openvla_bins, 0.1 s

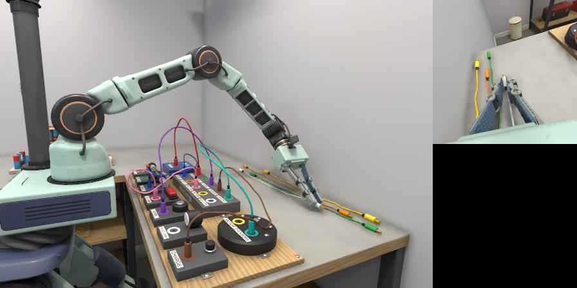R 288 160 755, 30 76 -58, -92 6 -39, 11. Base. Camera 309, 1 -99 -17

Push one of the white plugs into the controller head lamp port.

119 112 122 137 127 135 0 128 128 128
